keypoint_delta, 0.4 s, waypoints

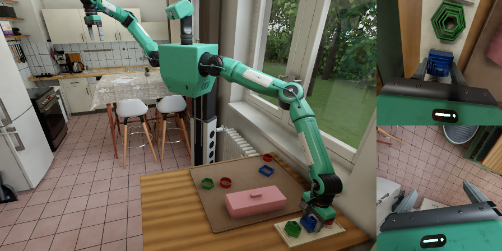R -554 48 1289, 0 100 0, 75 0 -66, 110. L 480 717 523, 1 100 1, -24 -1 97, 51. Base. Camera 757, -1 45 89, 100 2 0

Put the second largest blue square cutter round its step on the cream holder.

R500500500500500499500500499 L500501501498499509503499490 B500500500
